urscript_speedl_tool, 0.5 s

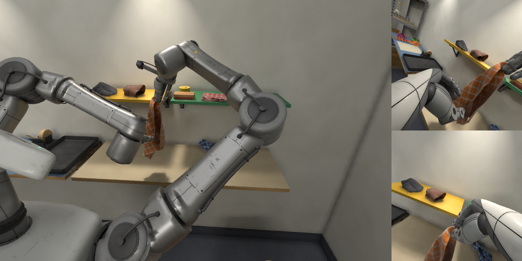R -153 230 794, -32 92 22, 7 -20 98, 0, tips 18 47 134, 25 59 136, 6 51 134, -11 52 132. L -189 362 713, 48 42 77, 85 -1 -53, 26, tips 15 -30 134, 25 -72 135, 6 -71 135, -11 -71 132. Base. Camera 622, 1 42 91, 100 -2 0

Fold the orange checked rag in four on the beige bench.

speedl(in_tool([-0.001, 0.001, 0.000, 0.00, 0.00, 0.00]), a=5) # right
rq_move(255) # right
set_thumb([0.000, 0.000, 0.000]) # right
set_index([0.000, 0.000, 0.000]) # right
set_middle([0.000, 0.000, 0.000]) # right
set_ring([0.000, 0.000, 0.000]) # right
speedl(in_tool([0.035, 0.005, 0.032, 0.19, -0.01, -0.08]), a=5) # left
rq_move(211) # left
set_thumb([0.000, -0.010, -0.001]) # left
set_index([0.000, 0.008, -0.001]) # left
set_middle([0.000, 0.003, 0.000]) # left
set_ring([0.000, 0.000, 0.000]) # left
set_base([0.000, 0.000, 0.000])
